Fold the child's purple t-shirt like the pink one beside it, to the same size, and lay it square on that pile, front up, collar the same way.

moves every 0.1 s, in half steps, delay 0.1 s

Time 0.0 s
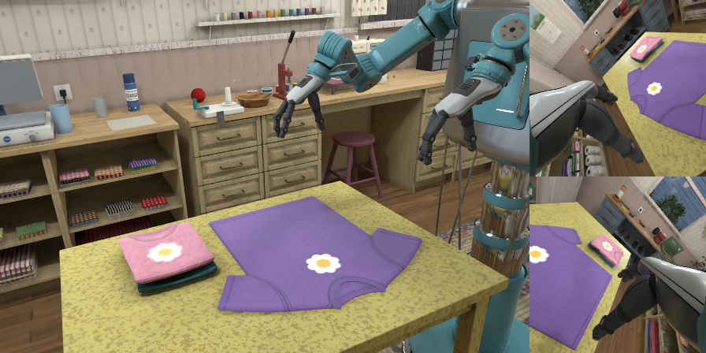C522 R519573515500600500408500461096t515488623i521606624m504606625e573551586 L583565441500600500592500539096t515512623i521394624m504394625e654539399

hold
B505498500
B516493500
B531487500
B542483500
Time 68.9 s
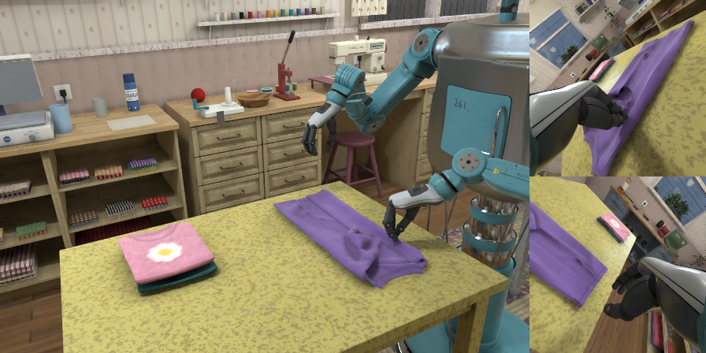C522 R536598544500600500409500459031t515523624i521570625m504570626e583592607 L570624466479598501598521497000t514453623i523448626m504451625e659585417

Lt504472488i497520491m501510495
Lt504471487i496518491m501510495
Lt501505501i500497501m500497500
Lt501508500i502497501m501497500
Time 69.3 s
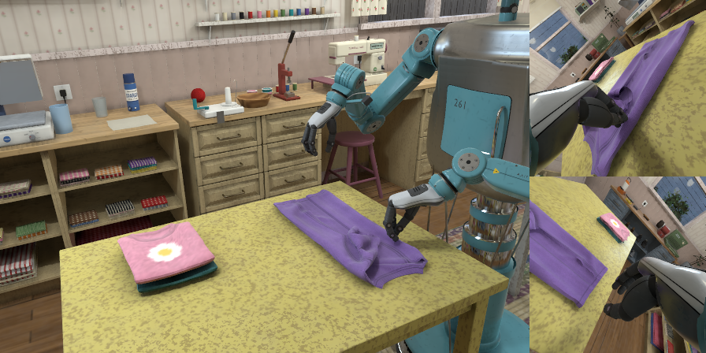C522 R536598544500600500409500459031t515523624i521570625m504570626e583592607 L570624466479598501598521497000t513449623i521451625m503452625e659585417

Lt500509501m500498501
Lt499505500i501501500m500499501
Lt499503500
Lt499504500i500499500
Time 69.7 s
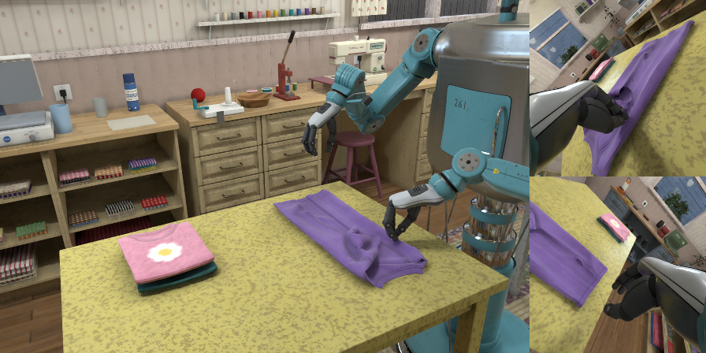C522 R536598544500600500409500459031t515523624i521570625m504570626e583592607 L570624466479598501598521497000t514452621i524450626m503451625e659585417

Li500499500
Lt499503500i500499500m499498501
L498496499t499502500i501498501
L496492499500502497500t498502500
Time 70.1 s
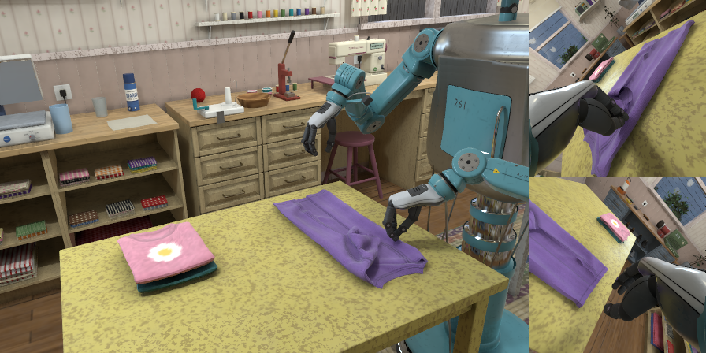C522 R536598544500600500409500459031t515523624i521570625m504570626e583592607 L570624466479598501598521497000t513454621i523452625m503452625e659585417

L488486499499502494500
L483482500499500492500i501498501
L480482500499500492500
L477486500499500492500
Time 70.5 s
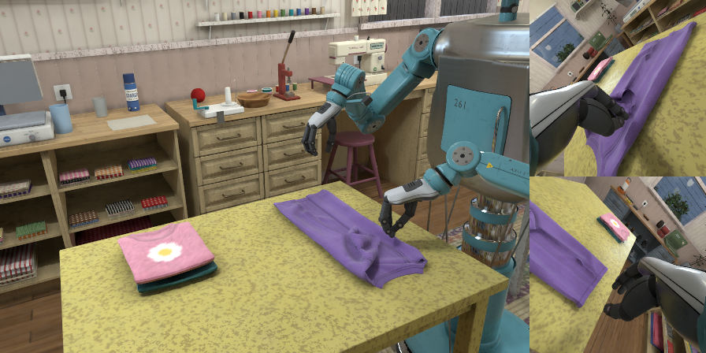C522 R536598544500600500409500459031t515523624i521570625m504570626e583592607 L566620466484599500599516496000t513454620i524449626m502451625e654583417

L473492502500500490500
L469496501500500490500
L465498503500500490500t498502500
L464500505498500489500
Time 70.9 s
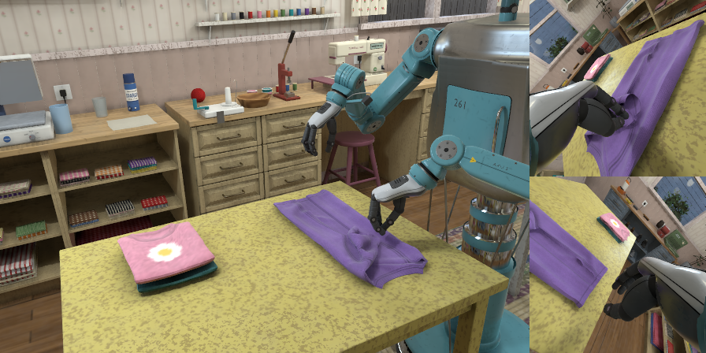C522 R536598544500600500409500459031t515523624i521570625m504570626e583592607 L561619466491600500599509496000t513454621i525449626m502450626e648583418

L468502506498500489500i500501500
L474502505500500490500
L483506502500500493500i499501500
L492510501i499501500
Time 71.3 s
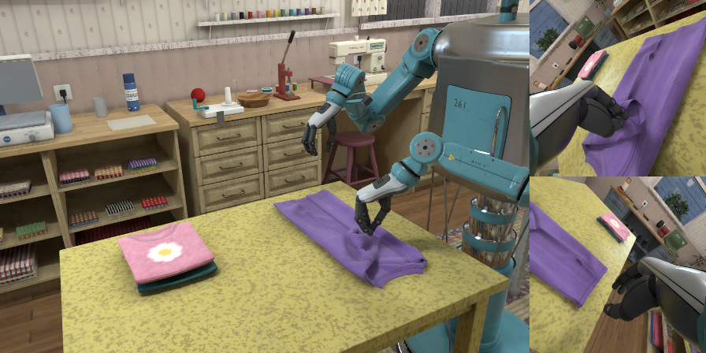C522 R536598544500600500409500459031t515523624i521570625m504570626e583592607 L555620467499600500600501496000t512455620i524450626m502449626e638581422

L497518500t499500501i499501500
L500526500
L500528500t501485497i498509497m501507498
L499522502t503475491i497516493m502511495
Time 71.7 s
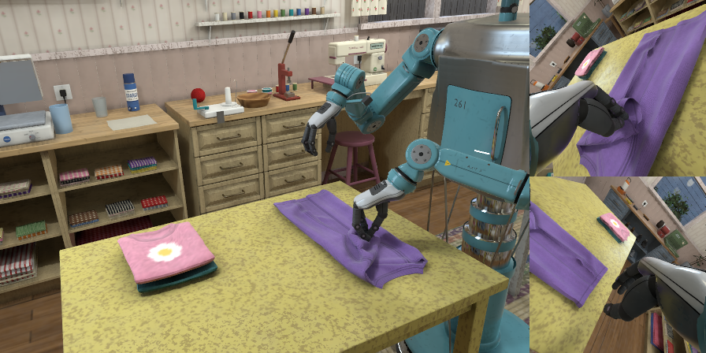C522 R536598544500600500409500459031t515523624i521570625m504570626e583592607 L554625467499600500600501496000t512453621i524451625m502449626e638583424

L503512500t504472488i496517491m503513493
L507506498t505474488i499517491
L511502496t508473487
L515500494t507474487
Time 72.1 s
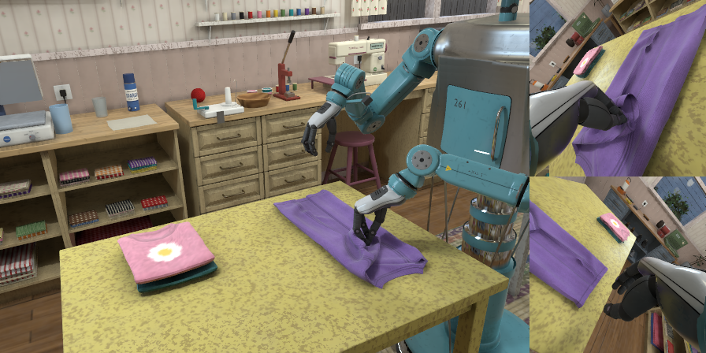C522 R536598544500600500409500459031t515523624i521570625m504570626e583592607 L555627467499600500600501496000t511449622i520453624m505446628e640583423

L519500492e511492486
L519500492
L519500492t507474487
L519502492i499516492m500517491
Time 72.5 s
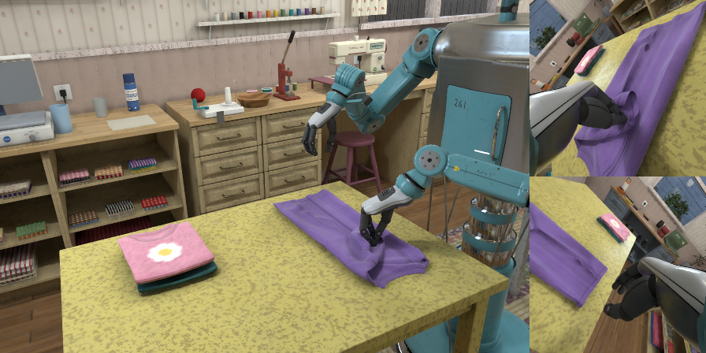C522 R536598544500600500409500459031t515523624i521570625m504570626e583592607 L559627465499600500600501496000t511449622i520453624m505446628e643582420

L519502492
L519502492t507474487
L515500494
L511500496m501516491
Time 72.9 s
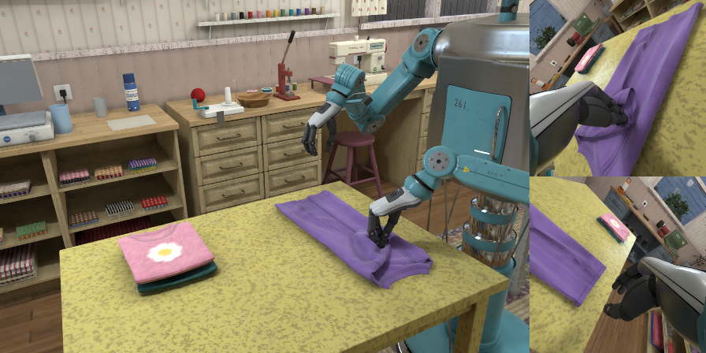C522 R536598544500600500409500459031t515523624i521570625m504570626e583592607 L563627464499600500600501496000t512448623i521453624m504447628e646582419

L508498496
L505490496
L507482498
L507474498
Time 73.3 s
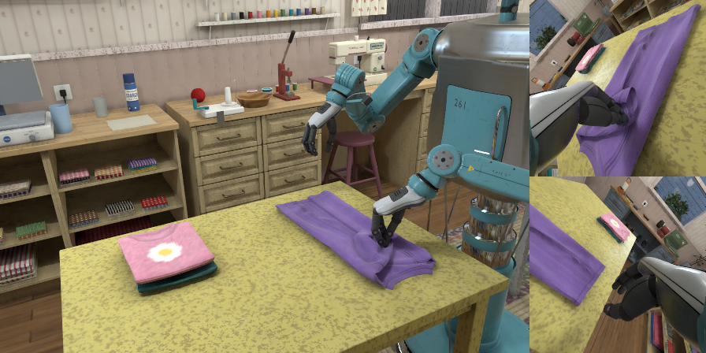C522 R536598544500600500409500459031t515523624i521570625m504570626e583592607 L565625463499600500600501496000t513448623i521453624m505446628e648582418

L507470498
L510470497
L512468497
L514468495t502508501i500497501m498503497
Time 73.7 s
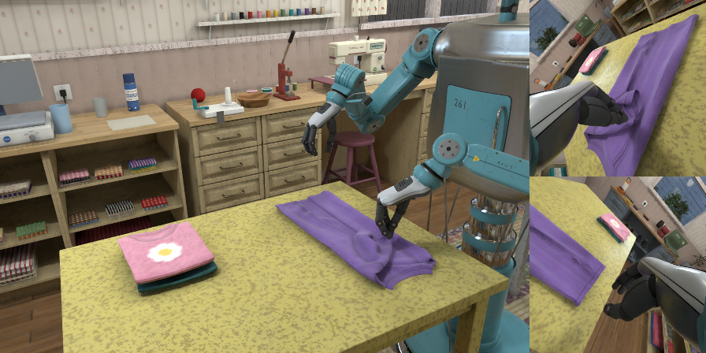C522 R536598544500600500409500459031t515523624i521570625m504570626e583592607 L567619462499600500600501496000t513448623i521453624m506446628e648580416

L514470495498500499500t501509501i501496501m498502498
L514472498i501497501
L514476498t502503500i501500500m500503498
L510482497t501503500
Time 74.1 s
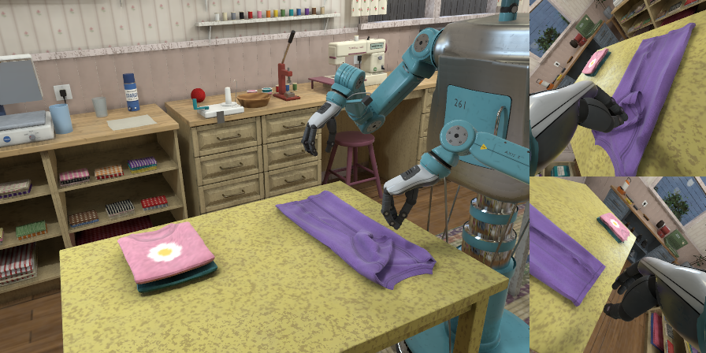C522 R536598544500600500409500459031t515523624i521570625m504570626e583592607 L570612462499600499600500496000t512451622i522452625m503447627e649577413

L507490498m500503499
hold
Li501498501
Lm500502499
hold
Lt500502500 B501504500
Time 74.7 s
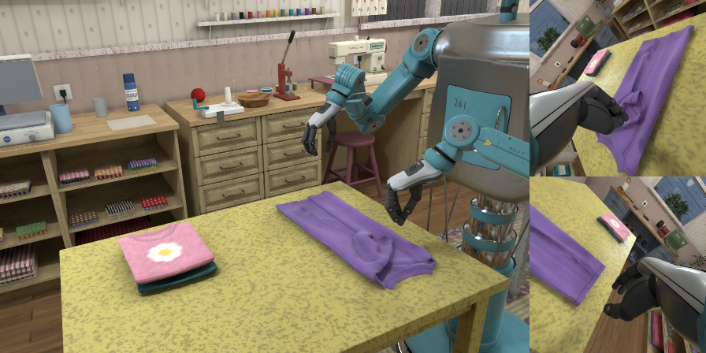C522 R536598544500600500409500459031t515523624i521570625m504570626e583592607 L571611461500600499600500496000t512452621i523452625m503448627e649576412

B501513500
Li501498501 B501525500
B502537500
B502547500
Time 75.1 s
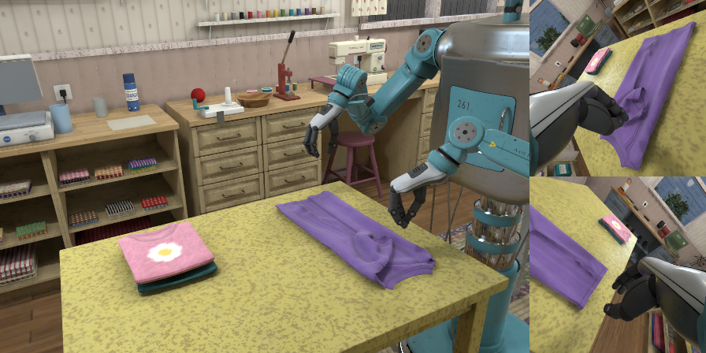C522 R538598537500600500409500459031t515523624i521570625m504570626e587592598 L574611454500600499600500496000t512453621i524452625m503448627e653576403

B502554500
B503559500
B503561500
B503561500
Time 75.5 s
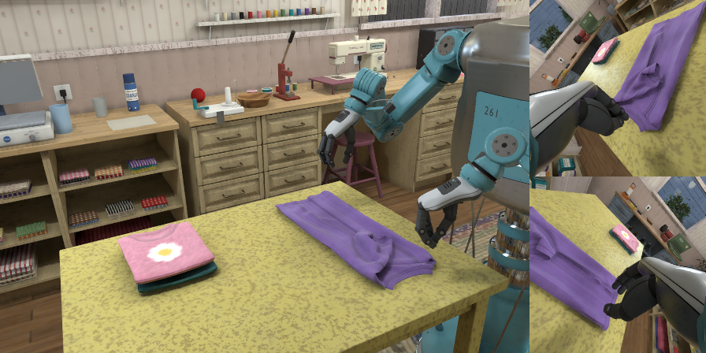C522 R547598513500600500409500459031t515523624i521570625m504570626e596592573 L582611431500600499600500496000t512453621i524451625m503448627e662576378

B503558500
B502553500
B502545500
B502535500
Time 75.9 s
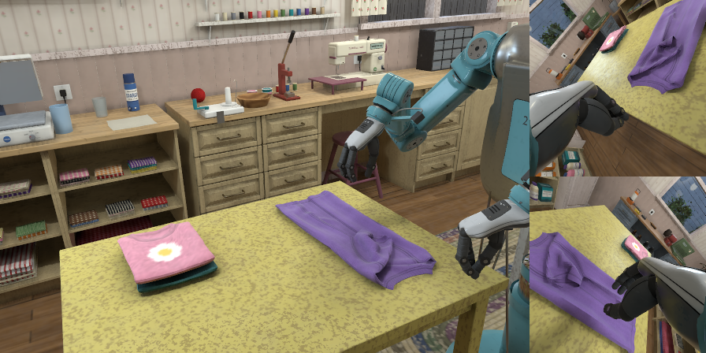C522 R556598489500600500409501459031t515523624i521570625m504570626e604592551 L591611406500600500600500496000t512453621i524451625m503448627e670576356

B501523500
B500511500
B500504498
B500503493
